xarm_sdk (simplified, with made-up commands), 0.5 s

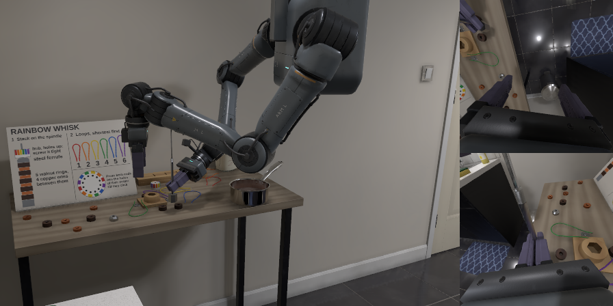R 409 -169 100, 72 51 -48, 58 -82 0, 7. L 499 18 226, 0 0 -100, 0 100 0, 94. Base. Camera 403 1297 617, -12 -96 -26, -99 12 2
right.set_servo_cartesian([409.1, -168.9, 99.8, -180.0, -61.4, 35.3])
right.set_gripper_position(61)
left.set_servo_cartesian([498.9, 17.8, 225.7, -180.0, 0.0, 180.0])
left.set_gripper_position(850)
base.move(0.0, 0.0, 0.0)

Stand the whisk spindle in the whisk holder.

right.set_servo_cartesian([444.5, -228.5, 111.8, -179.7, -61.6, 20.7])
right.set_gripper_position(0)
left.set_servo_cartesian([498.7, 18.0, 225.6, -180.0, 0.0, 180.0])
base.move(0.0, 0.1, 0.0)
